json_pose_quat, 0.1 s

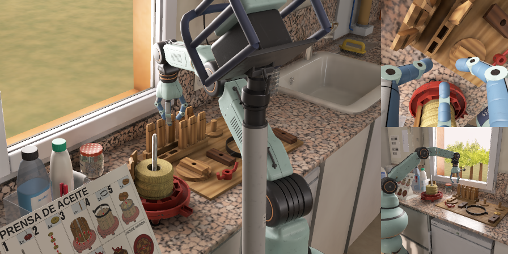R 578 -251 201, -3 -9 -100, -100 -5 3, 39, tips 0 -28 146, 24 14 147, -24 14 147. Base. Camera -557 1100 1060, 55 -71 -45, -78 -63 4
{"arm": {"position": [0.578, -0.251, 0.201], "rotation": [0.041, 0.723, -0.689, 0.021], "gripper": 0.039, "thumb": [0.000, -0.028, 0.146], "index": [0.024, 0.014, 0.147], "middle": [-0.024, 0.014, 0.147]}, "base": [0.000, 0.000, 0.000]}

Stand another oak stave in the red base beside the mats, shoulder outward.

{"arm": {"position": [0.582, -0.304, 0.192], "rotation": [0.041, 0.692, -0.720, 0.029], "thumb": [0.000, -0.027, 0.146], "index": [0.023, 0.014, 0.146], "middle": [-0.023, 0.014, 0.147]}}
